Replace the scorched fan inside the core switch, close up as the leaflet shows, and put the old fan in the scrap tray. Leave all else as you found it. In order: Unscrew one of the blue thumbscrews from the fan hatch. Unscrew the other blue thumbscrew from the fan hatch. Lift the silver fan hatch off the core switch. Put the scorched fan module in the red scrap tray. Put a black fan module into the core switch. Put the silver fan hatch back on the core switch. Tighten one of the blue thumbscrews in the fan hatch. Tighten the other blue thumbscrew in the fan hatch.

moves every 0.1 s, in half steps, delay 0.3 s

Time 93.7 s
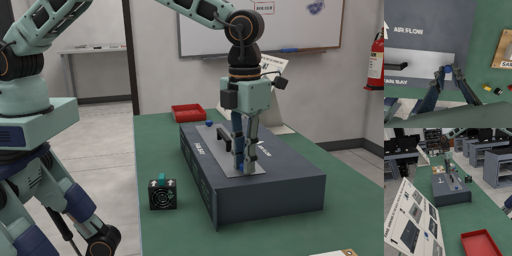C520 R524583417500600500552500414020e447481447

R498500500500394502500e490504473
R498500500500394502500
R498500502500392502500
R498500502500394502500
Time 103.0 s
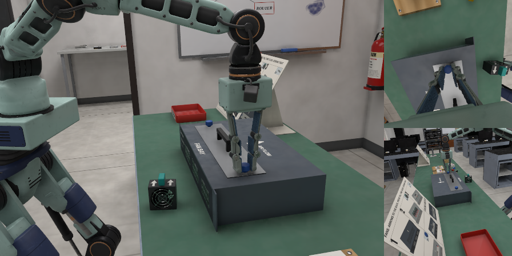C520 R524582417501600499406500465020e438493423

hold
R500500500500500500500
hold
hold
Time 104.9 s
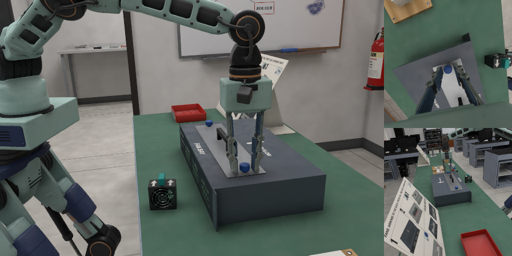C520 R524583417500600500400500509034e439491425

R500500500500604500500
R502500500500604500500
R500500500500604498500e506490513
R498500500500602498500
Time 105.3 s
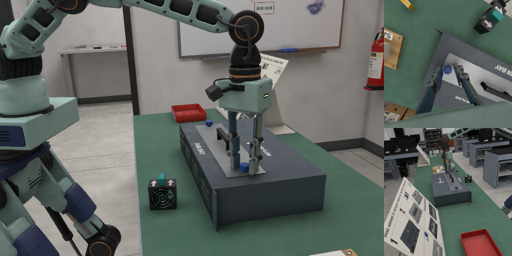C520 R524583417500600500437500577034e441488429

R498500500500604500500
R502498500500604500500
R502500500500602498500
R500500500500604498500e504492516
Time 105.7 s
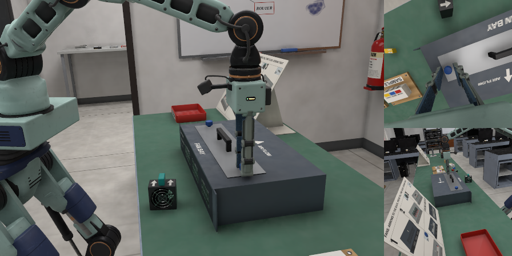C520 R524583417500600500501500600034e441486432

R498498500500604500500
R500500498500602500500
R500500500500604498500
R500500500500604498500
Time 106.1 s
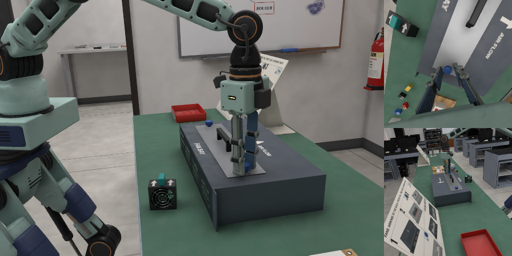C520 R524583417500600500578500562034e443484437

R500498500500602500500
R500500500500604500500
R500500500500604500500e507496517
R500498500500604498500
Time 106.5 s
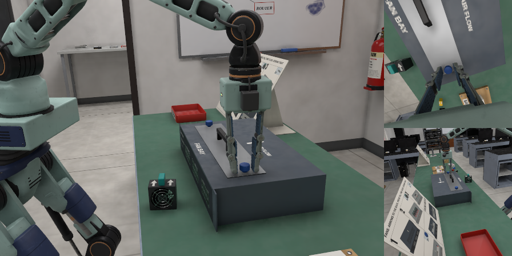C520 R524583417500600500599500488034e446482443

R500500500498602498500
R500500502498568500500
R500500500500526500500
hold
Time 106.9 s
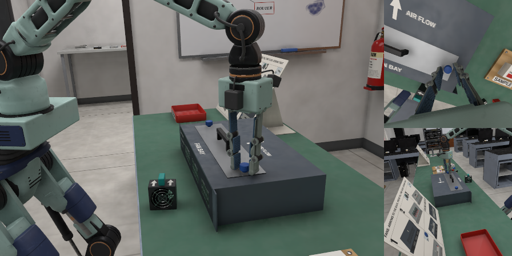C520 R524583417500600500561500421034e447481447

R500500500500500500480
hold
hold
hold
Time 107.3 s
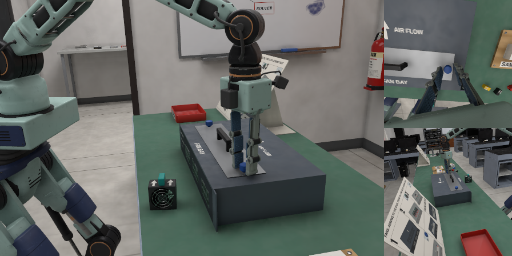C520 R524583417500600500552500414034e448481448

hold
hold
R500500500500496500500
R500500500500462500490
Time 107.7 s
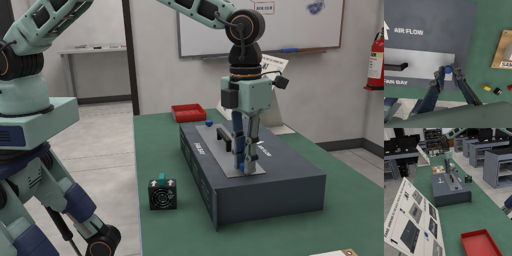C520 R524583417500600500552500414021e448481448

R500502500500420502500
R500502500500398502500e490506473
R500502500500396502500
R500502500502394502500
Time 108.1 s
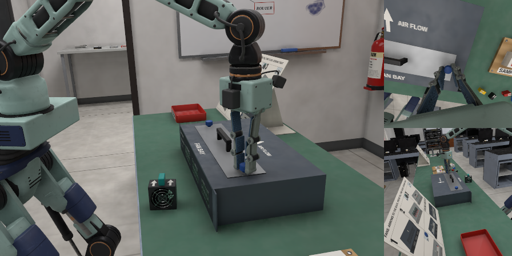C520 R524583417500600500568500427021e448481447

R500502500502392502500
R500502500500394502500
R500502500501394504500
R500502500501394504500
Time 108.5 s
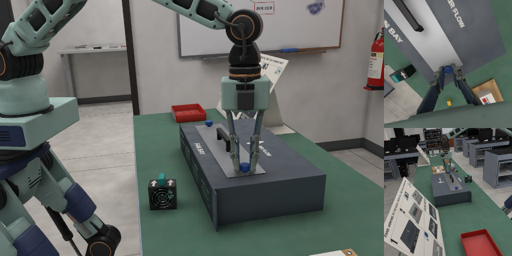C520 R524583417501600500600499499020e445482442

R500502500500396502500e492512475
R500502500500392502500
R500502500498394502500
R500504500498394502500
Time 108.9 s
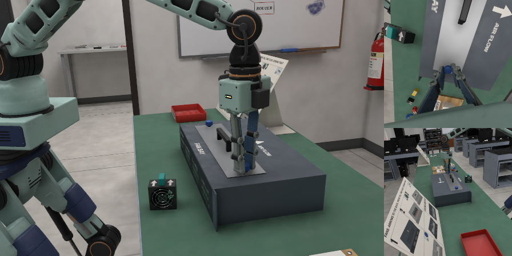C520 R524582417501600500570499572020e443483438

R500504500498394502500
R500504500498394502500e494516477
R500504500500392502500
R500504500500392502500
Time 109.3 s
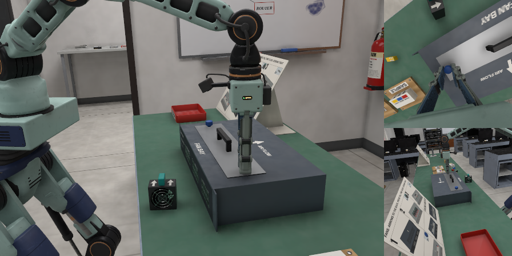C520 R524582417500600500495500600020e442485433

R500504500500394502500
R500504500500392502500
R500504502500394502500
R500504502500394502500e495520481
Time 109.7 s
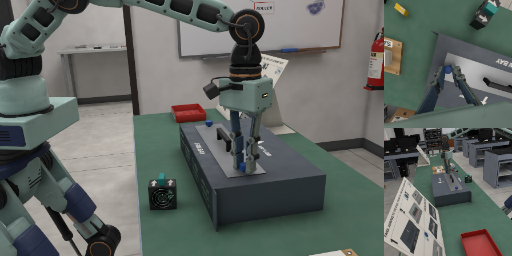C520 R524582417500600500424500565020e440488428

R500504502500394502500
R500504500500392502500
R500506500501396504500
R500506500501430504500
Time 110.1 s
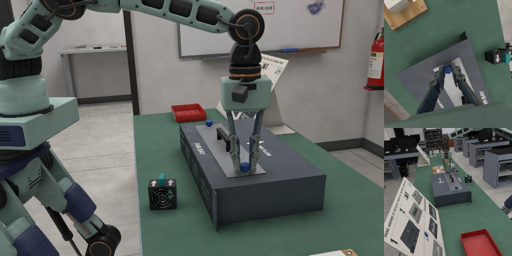C520 R524582417501600500401501489020e439491425

R500506502500472502500
hold
hold
R500500500500500500500
